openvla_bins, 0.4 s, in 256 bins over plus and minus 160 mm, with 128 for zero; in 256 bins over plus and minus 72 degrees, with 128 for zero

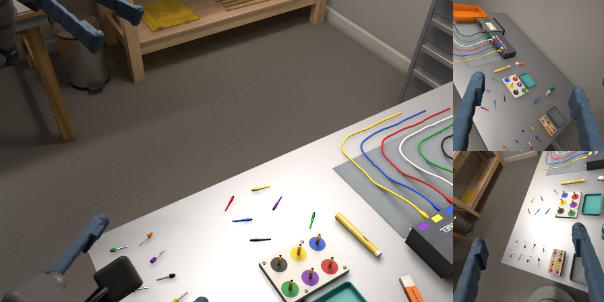R -87 126 471, 29 -14 95, 79 60 -15, 124. L -166 -187 668, 85 52 8, -24 51 -83, 124. Camera 798, 0 -71 -71

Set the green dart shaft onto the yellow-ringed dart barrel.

128 128 128 128 128 128 255 137 136 135 133 129 131 255
